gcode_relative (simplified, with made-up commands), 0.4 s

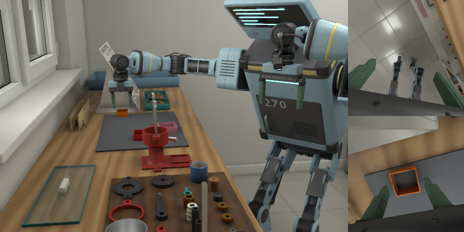R 347 -710 906, 0 0 -100, -69 72 0, 65. L 421 99 1051, 0 0 -100, 0 -100 0, 110. Base. Camera 1476 542 1328, -74 -61 -28, -63 77 -2

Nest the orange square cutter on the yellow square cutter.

T1 G91 G1 X0.4 Y-0.7 Z-18.9 A-0.2 B-0.3 C0.0 S65.2
